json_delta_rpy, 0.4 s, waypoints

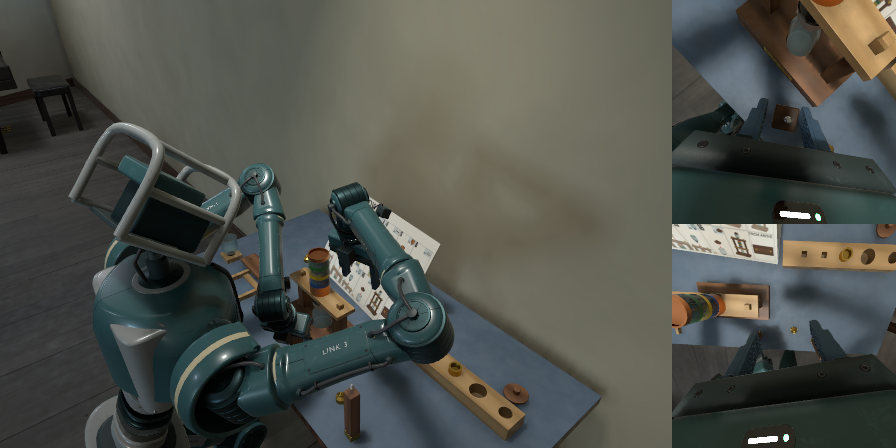R 409 -111 314, 17 4 -98, 26 -97 0, 69. L 296 3 120, 40 30 -87, 59 -81 -1, 44. Base. Camera -98 -717 924, 51 69 -51, 80 -60 -3

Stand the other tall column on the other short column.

{"right": {"position": {"x": -0.1, "y": 0.0, "z": 0.0}, "rotation": {"roll": 0.0, "pitch": 0.2, "yaw": -0.8}}, "left": {"position": {"x": 0.0, "y": 0.0, "z": -7.3}, "rotation": {"roll": -0.2, "pitch": 0.1, "yaw": -0.9}, "grip": 0.04}, "base": {"forward": -0.5, "left": -0.2, "turn_left": 0.0}}
